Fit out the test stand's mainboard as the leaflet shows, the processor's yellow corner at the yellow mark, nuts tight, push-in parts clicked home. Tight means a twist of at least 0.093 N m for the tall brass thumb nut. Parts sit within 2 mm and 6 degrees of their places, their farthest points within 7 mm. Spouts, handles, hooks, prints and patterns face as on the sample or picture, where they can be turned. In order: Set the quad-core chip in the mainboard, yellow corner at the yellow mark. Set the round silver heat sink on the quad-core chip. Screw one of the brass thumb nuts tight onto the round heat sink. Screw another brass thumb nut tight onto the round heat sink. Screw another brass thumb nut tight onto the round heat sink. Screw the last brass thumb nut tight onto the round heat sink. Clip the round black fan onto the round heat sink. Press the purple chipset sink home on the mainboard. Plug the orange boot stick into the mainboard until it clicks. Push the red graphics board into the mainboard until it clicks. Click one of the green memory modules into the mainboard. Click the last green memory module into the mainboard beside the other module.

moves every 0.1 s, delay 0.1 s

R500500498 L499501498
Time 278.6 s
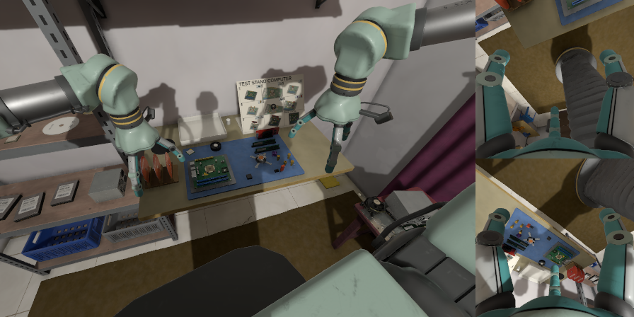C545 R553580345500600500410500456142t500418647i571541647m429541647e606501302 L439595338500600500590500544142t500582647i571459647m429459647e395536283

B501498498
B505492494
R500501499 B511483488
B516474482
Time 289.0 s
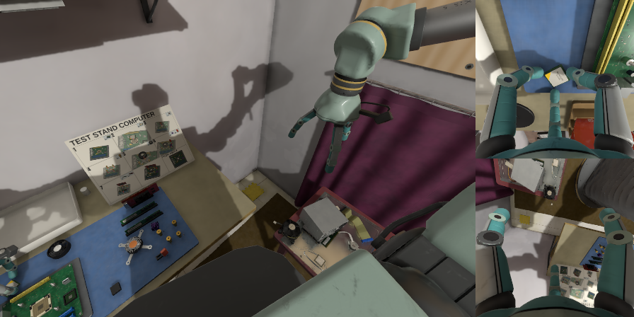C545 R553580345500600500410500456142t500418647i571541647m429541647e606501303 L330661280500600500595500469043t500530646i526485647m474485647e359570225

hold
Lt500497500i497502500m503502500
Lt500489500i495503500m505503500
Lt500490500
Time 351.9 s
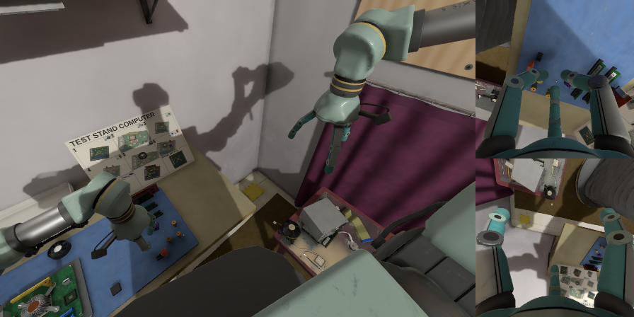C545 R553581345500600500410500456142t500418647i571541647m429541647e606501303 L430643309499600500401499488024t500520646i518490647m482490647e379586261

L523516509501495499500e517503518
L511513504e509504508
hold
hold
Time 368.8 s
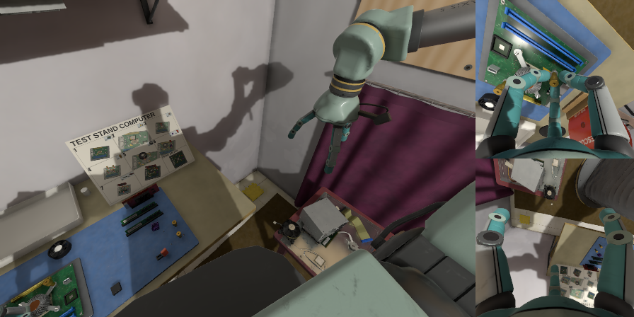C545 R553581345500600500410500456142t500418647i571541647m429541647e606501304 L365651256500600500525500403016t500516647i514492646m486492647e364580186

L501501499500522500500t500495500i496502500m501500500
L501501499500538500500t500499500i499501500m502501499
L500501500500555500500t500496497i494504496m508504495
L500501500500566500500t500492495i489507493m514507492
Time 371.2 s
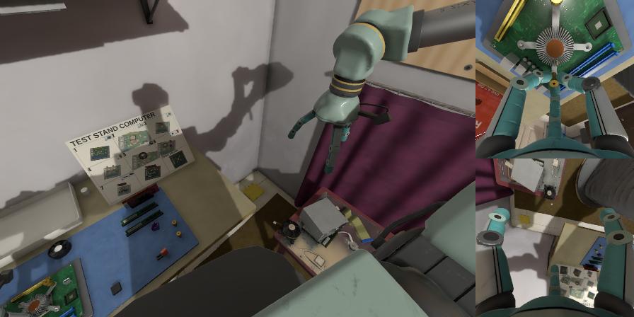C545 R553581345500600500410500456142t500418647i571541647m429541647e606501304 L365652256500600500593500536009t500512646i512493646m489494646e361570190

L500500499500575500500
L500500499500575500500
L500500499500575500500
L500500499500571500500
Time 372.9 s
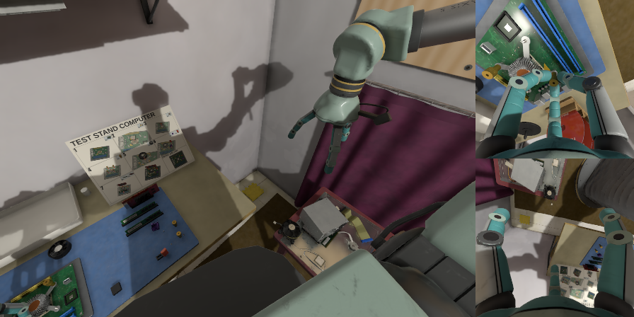C545 R553581345500600500410500456142t500418647i571541647m429541647e606501304 L365651256500600500557500418013t500514647i514493647m487492647e360568190

L501499499500433500500t500504500
L501500499500431500500
L501501500500430500500t500502501
L500501500501430500500
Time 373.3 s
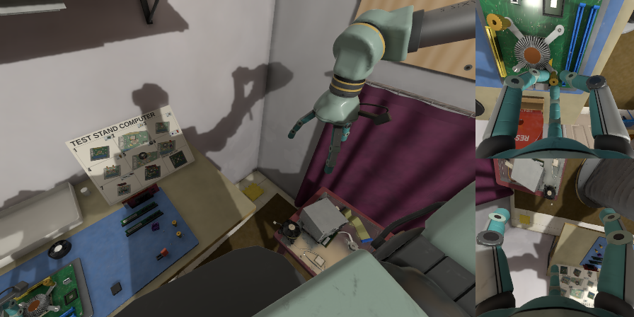C545 R553581345500600500410500456142t500418647i571541647m429541647e606501304 L365651256500600500599500489021t500518646i517490646m484491646e361569190

L500501500500430500500
L500501499500431501500e500501501
L501500500500431500500
L501500499500431500500
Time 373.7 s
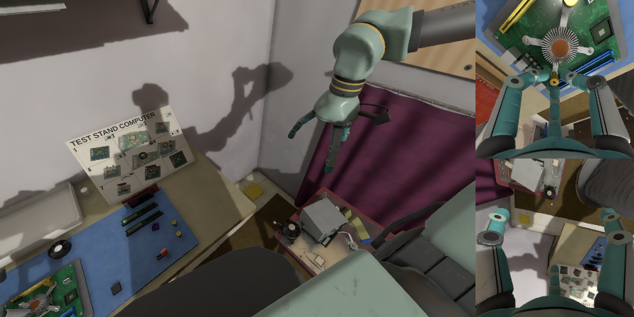C545 R553581345500600500410500456142t500418647i571541647m429541647e606501304 L365651256500600500576500566022t500519647i517490646m483491646e361570190

L500500499500430500500
L500501499500430500500
L500501499500430500500
L500501499500430500500
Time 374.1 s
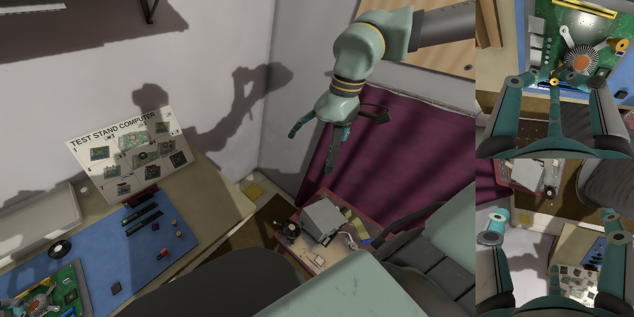C545 R553581345500600500410500456142t500418647i571541647m429541647e606501304 L365650256500600500503500600022t500519647i517490646m483491646e361570189

L500501499500430500500
L500501499500430500500
L501501499500431500500
L501500499500431500500
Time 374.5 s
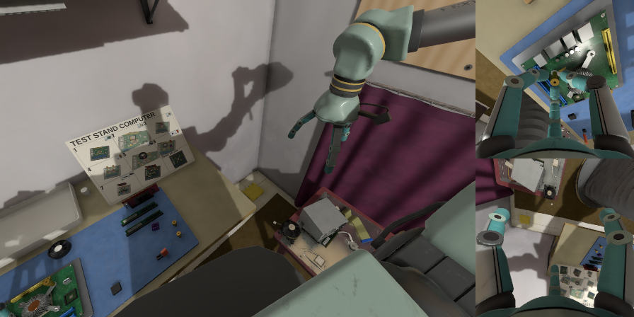C545 R553581345500600500410500456142t500418647i571541647m429541647e606501304 L364651256500600500428500570022t500519647i517490646m483491646e362572188

L501501499500431500500
L500501499500430500500
L500501499500430500500
L500500499500430500500
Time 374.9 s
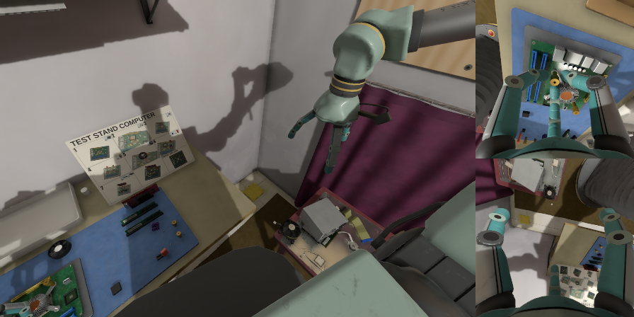C545 R553581345500600500410500456142t500418647i571541647m429541647e606501304 L365651256500600500400500505022t500519647i517490646m483491646e362574188

L501501499500430500500e501503500
L501501499500430500500
L501502499500431500500
L501502499500431500500
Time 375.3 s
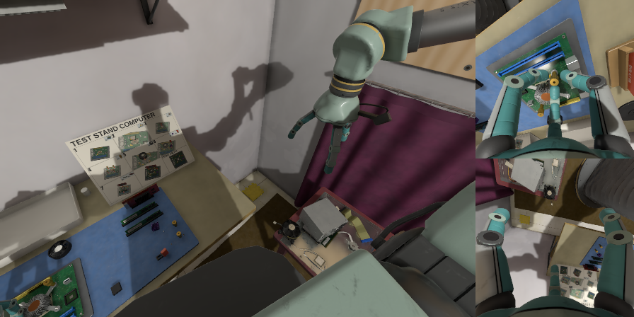C545 R553581345500600500410500456142t500418647i571541647m429541647e606501304 L364651256500600500437500423022t500519647i517490646m483491646e363575187

L502503499500430500500
L501503499500434500500
L501502499500453500500
hold
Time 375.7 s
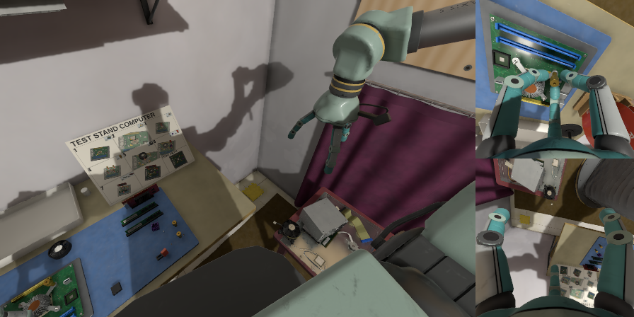C545 R553581345500600500410500456142t500418647i571541647m429541647e606501304 L365652256500600500511500401022t500519647i517490646m483491646e364579187

L501501499500492500500
hold
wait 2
L500500499500501500500t500495500i497502501m504502501
L500500499500502500500
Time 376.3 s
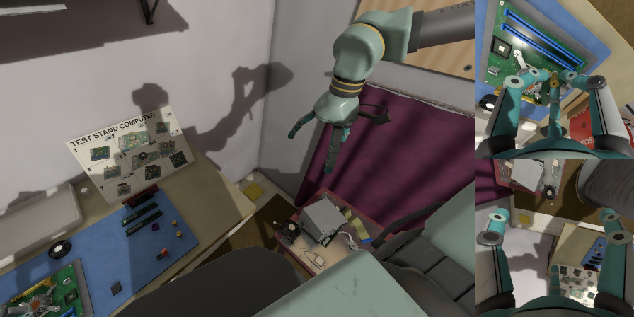C545 R553581345500600500410500456142t500418647i571541647m429541647e606501304 L365652256500600500524500403022t500519647i517490646m483491646e364580187

L500500499500505500500t500494500i496502500m504502500
L500501499500509500500t500495500i495503500m506503500
L500501499500523500500t500495500i495503500
L501501499500538500500t500498499i498501499m502501499
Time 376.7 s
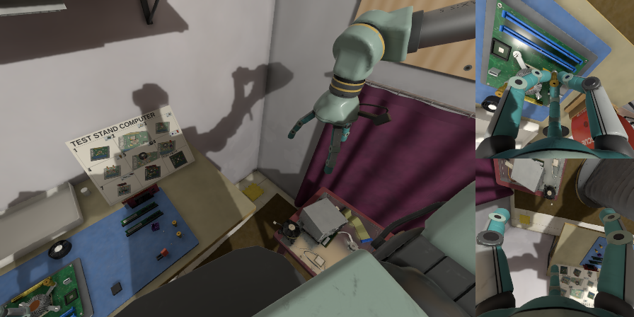C545 R553581345500600500410500456142t500418647i571541647m429541647e606501304 L365652256500600500519500402013t500513647i513492647m487492647e364579187

L501501499500554500500t500494497i493504496m508504495
L500502499500565500500t500490494i488507492m513508491
L500501500500571500500t500487493i485509490m517509489
L500500500500573500500i486509491
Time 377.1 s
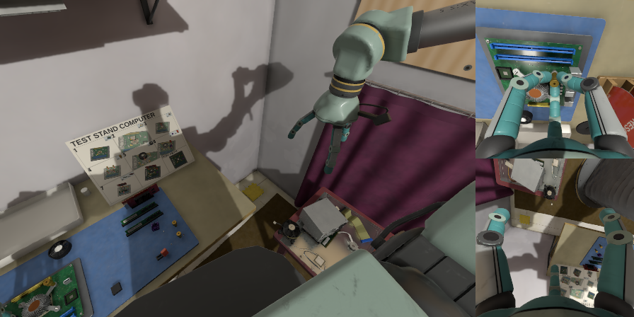C545 R553581345500600500410500456142t500418647i571541647m429541647e606501304 L365652256500600500464500407010t500512647i511493646m488493647e363577187

L500500500500573500500i487509492
L500500500500573500500m516508491
L501500500500574500500
L501500500500574500500
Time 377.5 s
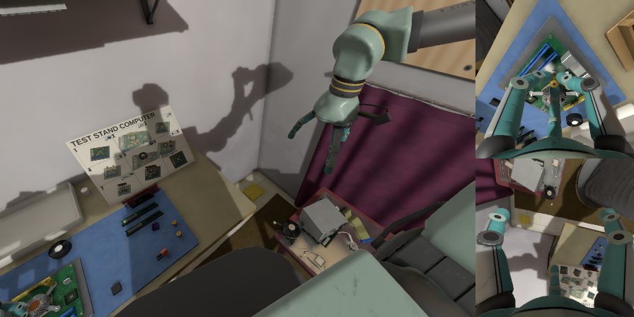C545 R553581345500600500410500456142t500418647i571541647m429541647e606501304 L364652256500600500406500467009t500511646i511494646m488494647e362575188

L501500500500574500500
L501500500500574500500
L502500499500574500500
L502500499500574500500
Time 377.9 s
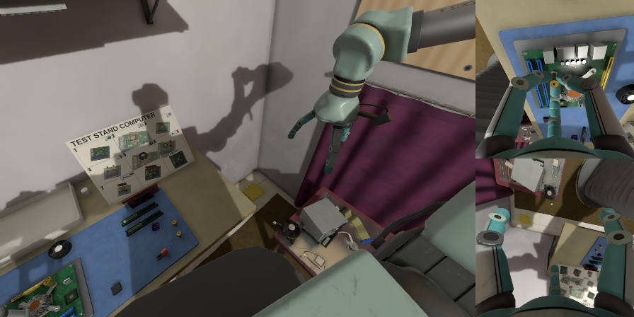C545 R553581345500600500410500456142t500418647i571541647m429541647e606501304 L364652256500600500409500541009t500511646i511494646m488493647e362573189

L502500499500573500500
L502500499500573500500
L502500499500573500500
L502500499500574500500
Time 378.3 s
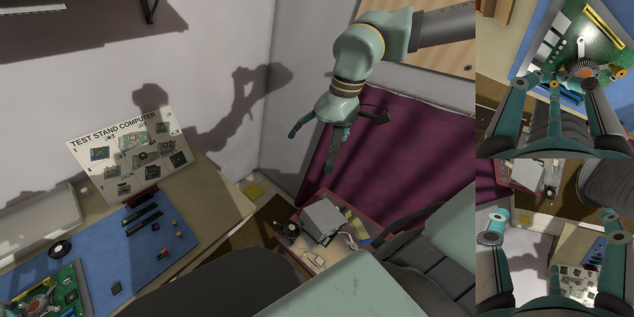C545 R553581345500600500410500456142t500418647i571541647m429541647e606501304 L365652256500600500484500599009t500511646i511494646m488493647e361571189

L501500498500574500500
L501500498500574500500
L501500498500574500500
L501500498500573500500
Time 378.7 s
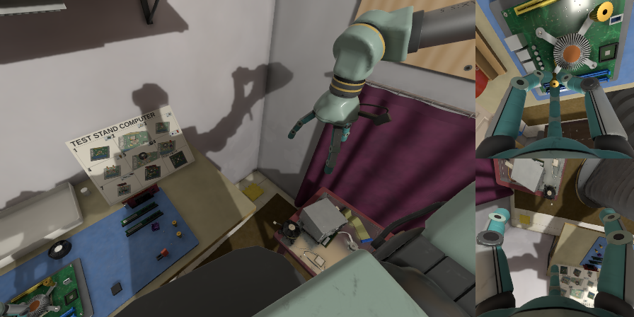C545 R553581345500600500410500456142t500418647i571541647m429541647e606501303 L365652256500600500565500576009t500511646i512494646m488493647e361570190

L501500498500572500500
L501500498500571500500
L500500498500566500500i486507492m515509491
L500500498500561500500
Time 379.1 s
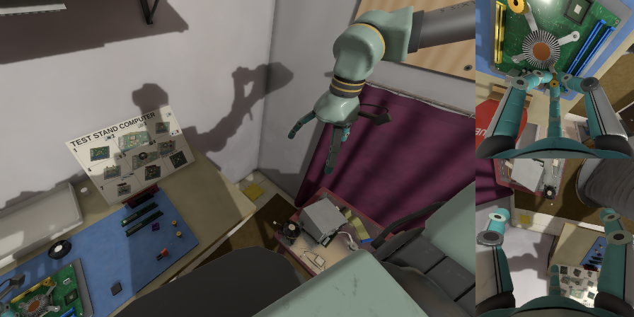C545 R553581345500600500410500456142t500418647i571541647m429541647e606501303 L365652256500600500600500500009t500511646i512494646m488493647e361569190

L500500499500557501500
L500500499500555501500
L500500499500555500500
L500500499500552500500t500492496i491506495m512506494
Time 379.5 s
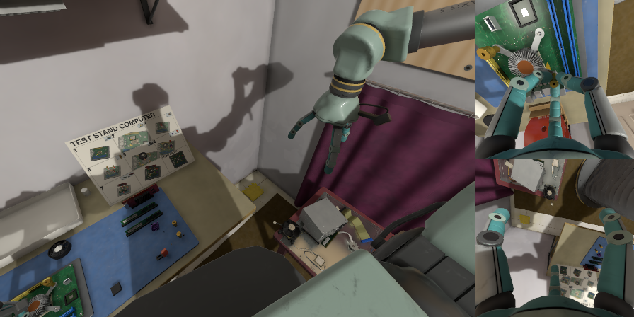C545 R553581345500600500410500456142t500418647i571541647m429541647e606501303 L365652256500600500576500435009t500511646i511493646m488494647e360568190

L500500499500537500500
Lm513505493
Li492507495
hold
